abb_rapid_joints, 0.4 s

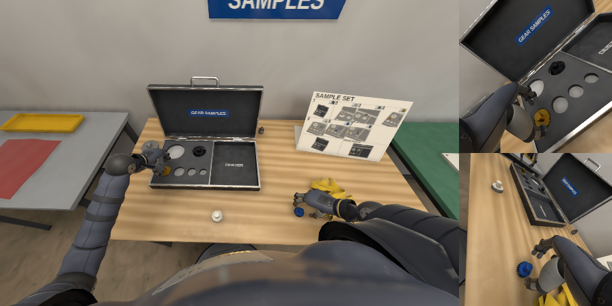R joints -53 19 34 131 67 -60 -52, 224 -341 61, 3 2 -100, 84 54 4, 48, tips 15 15 125, 24 78 125, 6 78 125, -10 40 66, -21 39 60. L joints 12 27 -18 113 27 -74 6, 513 189 107, 4 -1 -100, -93 35 -4, 50, tips 15 -14 124, 24 -79 125, 6 -79 125, -10 -40 66, -22 -39 59. Torso joints 801. Base. Head -13 54. Camera 121 -16 682, 57 -13 -81, -22 -98 0
T_ROB_R: MoveAbsJ [-52.6,19.3,33.9,130.6,67.3,-60.3,-51.8], vmax, fine, tool0;
T_ROB_R: g_MoveTo 47.8;
T_ROB_R: Set_thumb [14.8,15.4,124.5];
T_ROB_R: Set_index [24.0,78.3,125.5];
T_ROB_R: Set_middle [6.2,78.2,124.9];
T_ROB_R: Set_ring [-9.9,39.8,65.8];
T_ROB_R: Set_little [-21.5,39.0,59.8];
T_ROB_L: MoveAbsJ [11.5,26.6,-17.7,112.6,26.7,-73.8,6.2], vmax, fine, tool0;
T_ROB_L: g_MoveTo 49.9;
T_ROB_L: Set_thumb [14.9,-14.1,124.1];
T_ROB_L: Set_index [23.8,-79.0,124.8];
T_ROB_L: Set_middle [6.1,-78.9,125.0];
T_ROB_L: Set_ring [-9.8,-40.0,65.8];
T_ROB_L: Set_little [-21.7,-38.8,59.3];
Set_torso [800.7];
Set_base [0.0,0.0,0.0];
Set_head [-12.5,54.5];

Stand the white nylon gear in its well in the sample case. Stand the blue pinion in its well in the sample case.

T_ROB_R: MoveAbsJ [-52.6,19.3,34.0,130.7,67.4,-60.3,-51.7], vmax, fine, tool0;
T_ROB_R: g_MoveTo 48.1;
T_ROB_R: Set_thumb [14.9,15.5,124.5];
T_ROB_R: Set_index [23.9,77.9,124.7];
T_ROB_R: Set_ring [-9.9,39.8,65.9];
T_ROB_R: Set_little [-21.2,39.1,58.9];
T_ROB_L: MoveAbsJ [9.2,29.5,-20.6,117.9,36.8,-73.6,-4.7], vmax, fine, tool0;
T_ROB_L: g_MoveTo 49.6;
T_ROB_L: Set_thumb [15.1,-14.1,124.1];
T_ROB_L: Set_index [23.4,-79.0,124.6];
T_ROB_L: Set_middle [5.2,-78.7,124.8];
T_ROB_L: Set_ring [-9.9,-40.0,65.7];
T_ROB_L: Set_little [-21.5,-38.7,59.3];
